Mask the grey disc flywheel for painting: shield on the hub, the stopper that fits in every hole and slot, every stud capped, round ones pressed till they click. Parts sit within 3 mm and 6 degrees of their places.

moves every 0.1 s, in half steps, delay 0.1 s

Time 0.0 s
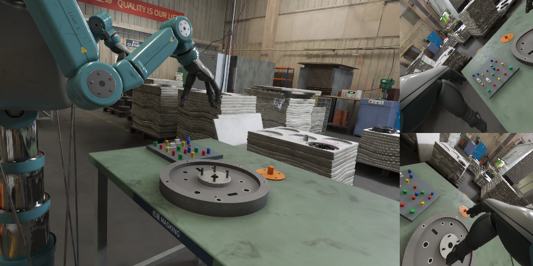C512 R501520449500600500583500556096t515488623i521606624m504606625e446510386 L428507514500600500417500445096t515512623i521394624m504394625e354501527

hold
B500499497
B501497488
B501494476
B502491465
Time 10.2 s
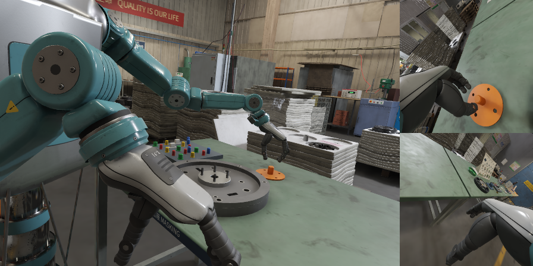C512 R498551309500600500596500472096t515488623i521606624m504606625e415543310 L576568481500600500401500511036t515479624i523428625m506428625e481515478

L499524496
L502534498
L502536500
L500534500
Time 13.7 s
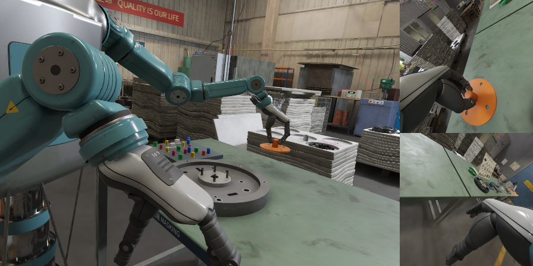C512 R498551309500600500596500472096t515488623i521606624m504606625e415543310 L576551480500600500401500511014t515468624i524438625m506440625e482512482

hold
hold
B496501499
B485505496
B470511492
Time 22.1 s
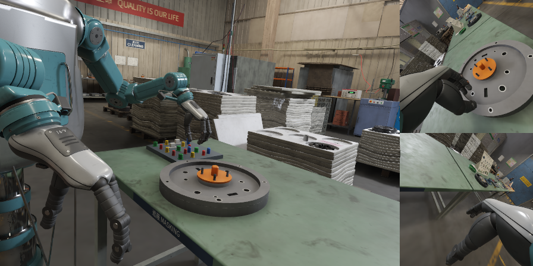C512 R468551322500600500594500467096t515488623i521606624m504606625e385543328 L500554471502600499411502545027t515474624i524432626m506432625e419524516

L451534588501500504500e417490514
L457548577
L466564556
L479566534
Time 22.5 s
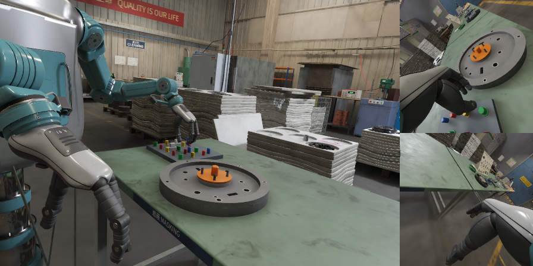C512 R468551322500600500594500467096t515488623i521606624m504606625e385543328 L490562488500600499411501545027t515474624i524432626m506432625e402522519

L490554516
L497534505
L500516500
hold
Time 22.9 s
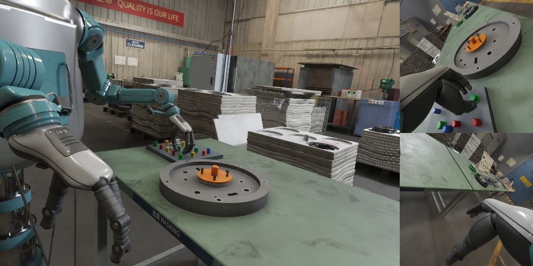C512 R468551321500600500594500467096t515488623i521606624m504606625e385543328 L488572491500600500411500545027t515474624i524432626m506432625e397523517

hold
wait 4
L502508502
L504516501
L502520500
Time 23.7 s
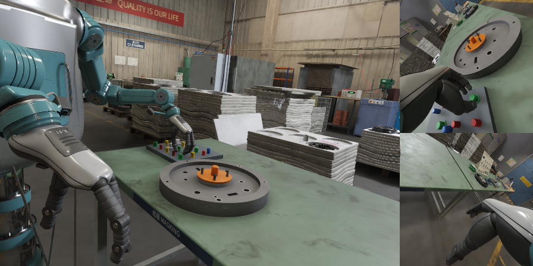C512 R468551321500600500594500467096t515488623i521606624m504606625e385543328 L488572491500600500411500545027t515474624i524432626m506432625e397524517

L500518500
hold
L500504500
hold
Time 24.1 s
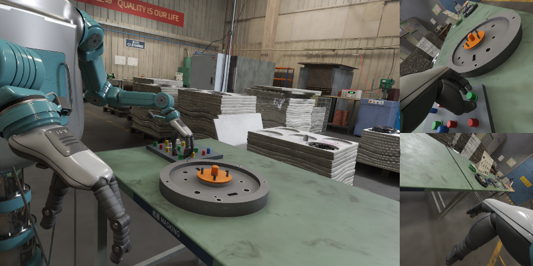C512 R468551321500600500594500467096t515488623i521606624m504606625e385543328 L488575492500600500411500545027t515474624i524432626m506432625e397525516

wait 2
Lt500494500i500506500m501505500
hold
Li500506500m500505500
Lt500496500i500506500m500506500
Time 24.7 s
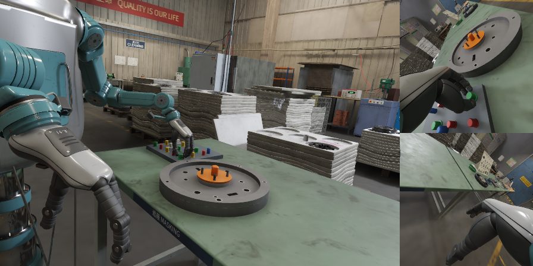C512 R468551321500600500594500467096t515488623i521606624m504606625e385543328 L488576491500600500411500545018t515469624i524437626m507436626e397525516

Lt500496500i500506500m500506500
Lt500498500i500506500m500506500
Li500502499m500501499
Lt501492497i499504498m500503498
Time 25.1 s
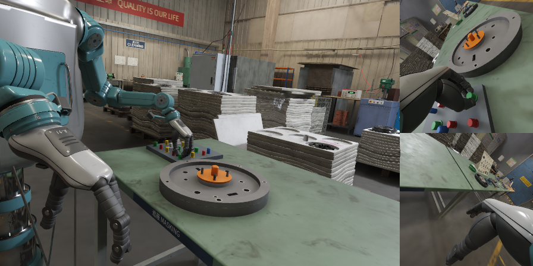C512 R468551321500600500594500467096t515488623i521606624m504606625e385543328 L488575491500600500411500545012t515468625i524442626m507441626e397525516

Lt502486495i498506497m499505497
Lt502483494i498508497m499507497
L500492500
L500476500i498509497
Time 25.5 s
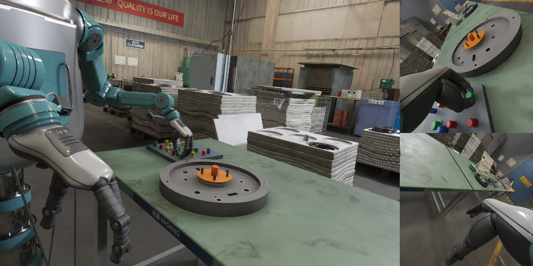C512 R468551321500600500594500467096t515488623i521606624m504606625e385543328 L488575491500600500411500545009t515466624i524441626m506442625e398525516

L504460497t502486496
L509448491
L522442472
L541444447
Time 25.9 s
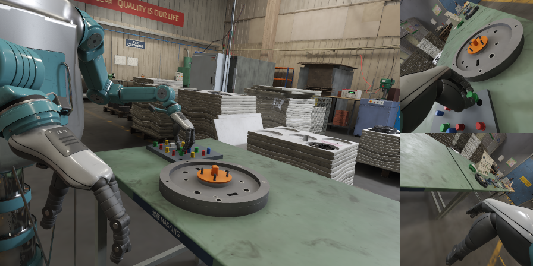C512 R468551322500600500594500467096t515488623i521606624m504606625e385543328 L490567490500600500411500545008t515465624i524441626m506444624e399523518

L557454425
L566470413t502486495i498510496m500503498
L569482409e598518467
L571492408e596524451
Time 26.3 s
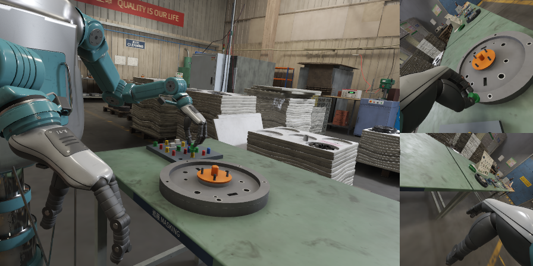C512 R468551321500600500594500467096t515488623i521606624m504606625e385543328 L501559475500600500411500545008t514465624i524441626m506444624e414523518

L571496408
L571500406
L571498406500498498500
L571498406
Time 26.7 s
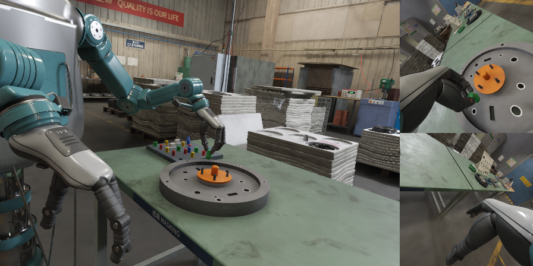C512 R468551322500600500594500467096t515488623i521606624m504606625e385543328 L516558456499600500411499545008t514465624i524440626m506443624e434528506

L571498406
L571500406
L568502411
L564508418
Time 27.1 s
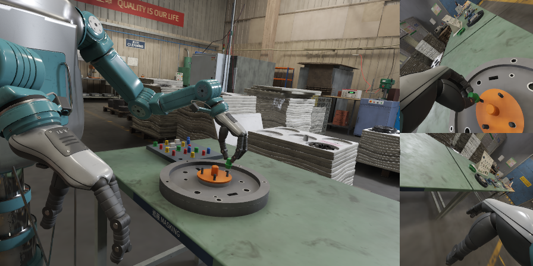C512 R468551321500600500594500467096t515488623i521606624m504606625e385543328 L531558436500600500410499544008t514465624i524440626m506443624e450529488

L556516439
L540526468i498511496m500503499
L523526489
hold
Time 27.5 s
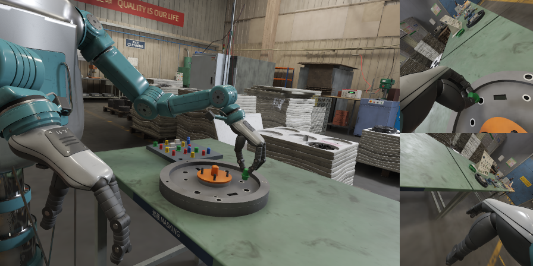C512 R468551321500600500594500467096t515488623i521606624m504606625e385543328 L541562426500600500410500544008t514465624i524440626m506443624e459526474

hold
hold
hold
L500502502
hold
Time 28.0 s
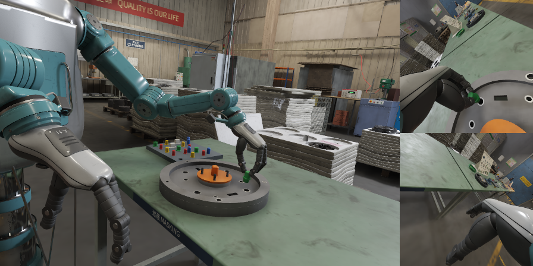C512 R468551321500600500594500467096t515488623i521606624m504606625e385543328 L542563426500600500410500544008t514465624i524440626m506443624e459526474

hold
hold
Le497506490
Le490514475
L500500498e486518462
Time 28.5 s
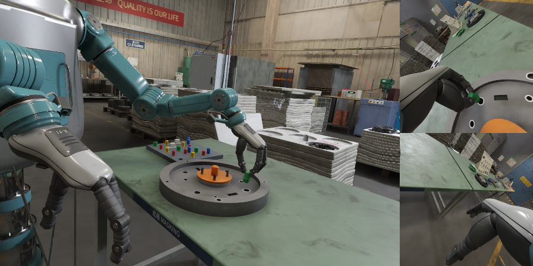C512 R468551321500600500594500467096t515488623i521606624m504606625e385543328 L542563426500600500410500544008t514465624i524440626m506443624e459526473

Le486518458
Li497512496e488514463
hold
hold
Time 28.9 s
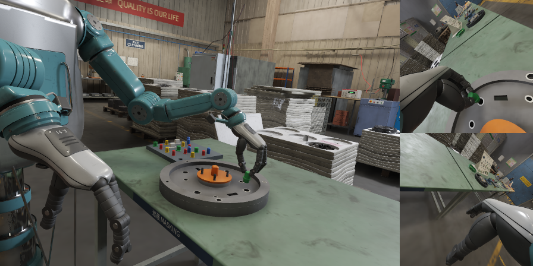C512 R468551321500600500594500467096t515488623i521606624m504606625e385543328 L542563426500600500410500544008t514465624i524440626m506443624e456530465

hold
hold
Lt503487496m500502500
hold
hold
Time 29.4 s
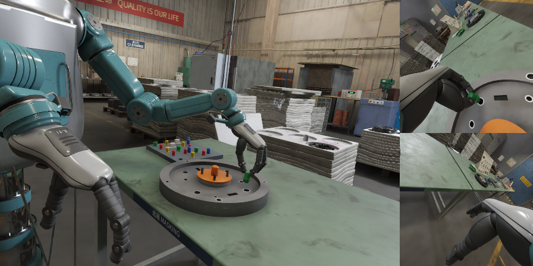C512 R468551321500600500594500467096t515488623i521606624m504606625e385543328 L542563426500600500410500544008t514465624i524440626m506443624e456530465

hold
L498506500
L496514501
L496520501
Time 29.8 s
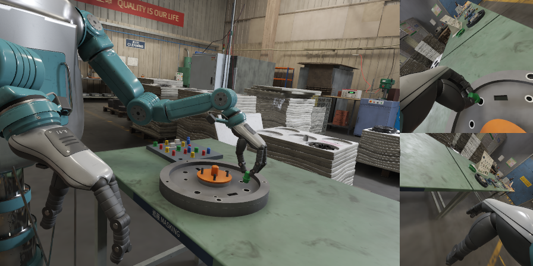C512 R468551321500600500594500467096t515488623i521606624m504606625e385543328 L542563426500600500410500544008t514465624i524441626m506443625e456530465

L498520500
L504518499
L506516501
L508514501
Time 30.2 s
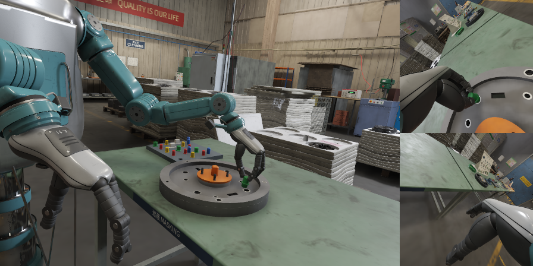C512 R468551321500600500594500467096t515488623i521606624m504606625e385543328 L542567426500600500410500544008t514465624i524441626m506443625e455531465

L508512501
L504512499
L500512500
hold
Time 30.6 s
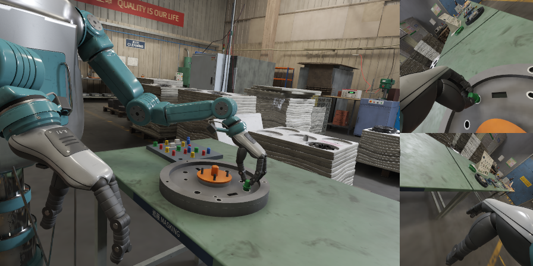C512 R468551321500600500594500467096t515488623i521606624m504606625e385543328 L543570426500600500410500544008t514465624i524441626m506443625e456530464

hold
L498494500
L496478499
L492454499
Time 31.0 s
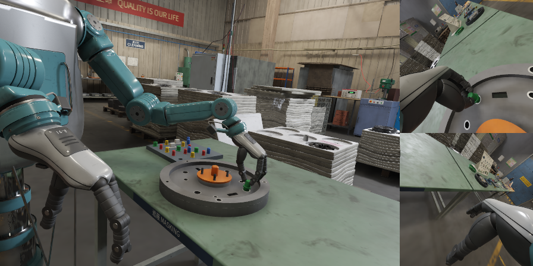C512 R468551321500600500594500467096t515488623i521606624m504606625e385543328 L543570426500600500410500544008t514465624i524441626m506443625e456530464

L488444500
L494464501
L502492500
hold
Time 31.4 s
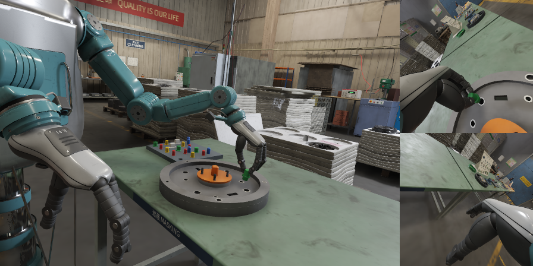C512 R468551321500600500594500467096t515488623i521606624m504606625e385543328 L541561426501600500410501544008t514465624i524441626m506443625e456530465

Lt504487496i497513495
hold
hold
hold
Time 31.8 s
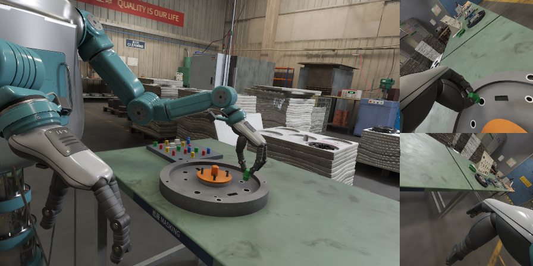C512 R468551321500600500594500467096t515488623i521606624m504606625e385543328 L542561426500600500410500544008t514465624i523440626m506443625e456530465

hold
hold
L496502501500500486500
L494504501498500474500
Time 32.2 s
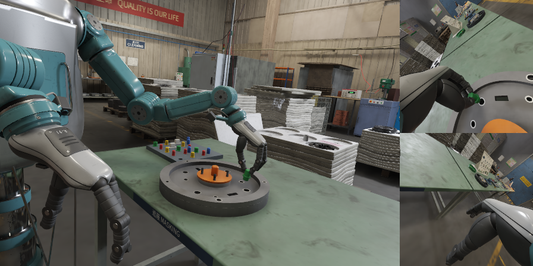C512 R468551321500600500594500467096t515488623i521606624m504606625e385543328 L542561426501600500410501544008t514465624i523440626m506444625e456530465

L494508503499500478500
L502506502
hold
L502504500
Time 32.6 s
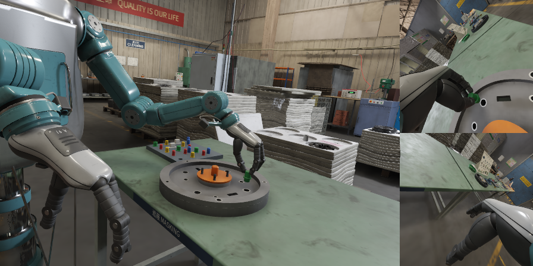C512 R468551321500600500594500467096t515488623i521606624m504606625e385543328 L542562426513599499411512544008t514465624i523440626m506444625e451534467

hold
hold
hold
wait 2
L498510500
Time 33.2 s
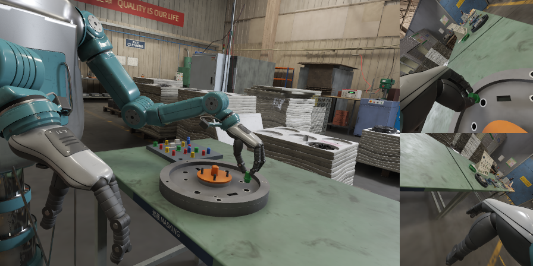C512 R468551321500600500594500467096t515488623i521606624m504606625e385543328 L542563426513599499411512544008t514465624i523440626m506444625e451534467

L496520499
L496526499
L500522500
L504520501
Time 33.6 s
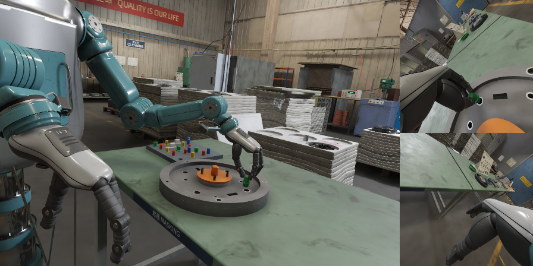C512 R468551321500600500594500467096t515488623i521606624m504606625e385543328 L541567426513599499411512544008t514465624i523440626m506444625e450535467

L508518501
L510514500
L510512500t502487495i498513495m501501499
L506512501
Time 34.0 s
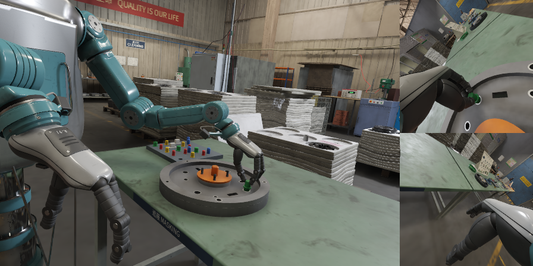C512 R468551321500600500594500467096t515488623i521606624m504606625e385543328 L543570426513599499411512544008t514465624i523440626m506444625e450534467

L502512500
Lt502493498i501501500m500504498
L500512500t502492498i501500501
L500512500t502491498
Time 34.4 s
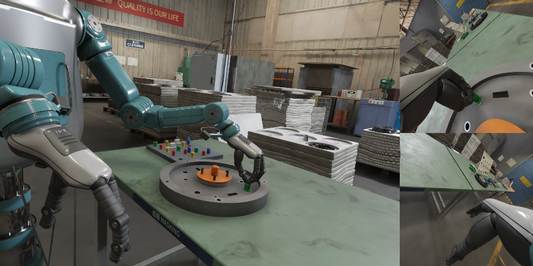C512 R468551322500600500594500467096t515488623i521606624m504606625e385543328 L543570426514599499411513544000t514460622i522450622m507446623e451534466

Lt502491497m499502499
Lt502491497
L500506498
L500492498
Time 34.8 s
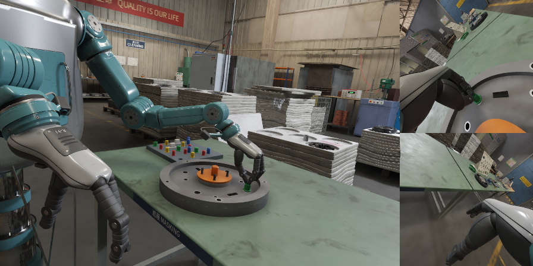C512 R468551322500600500594500467096t515488623i521606624m504606625e385543328 L543570426514599499411513544000t515460622i523450623m506448622e451534466

L498474498
L494454499
L492456499i499503499m500502500
L494476501t501493498i499504499
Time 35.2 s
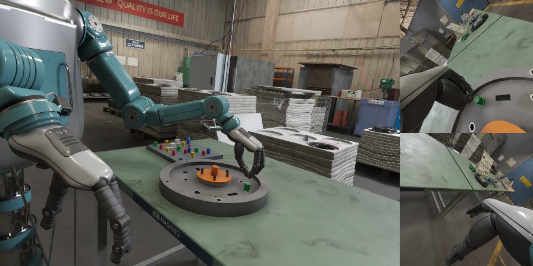C512 R468551321500600500594500467096t515488623i521606624m504606625e385543328 L542564426513599499411512544000t515457622i523448624m506448622e451534467

Lt500503503i501501502m501499503
L500500500m501500503
Lt500500502m501501502
Lt500498500i499503499m500501500
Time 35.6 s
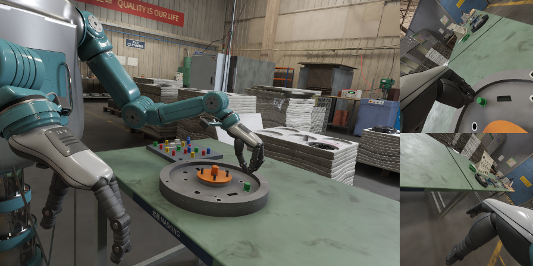C512 R468551321500600500594500467096t515488623i521606624m504606625e385543328 L542562426513599499411512544000t515460624i524448626m506448625e451534467

Lt501490497i499505498m499504498
Lt501488495i498506497m499505497
Lt501495498i499502499m500502499
Lt501497499i499502499
hold
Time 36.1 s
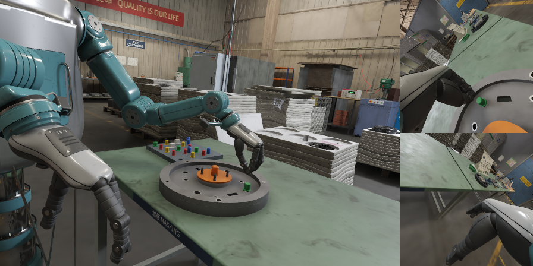C512 R468551321500600500594500467096t515488623i521606624m504606625e385543328 L542562426513599499411512544000t515457624i523450625m506449625e451534467

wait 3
L500486500
L502474500
L510474497501500504500
L515488494500500510500
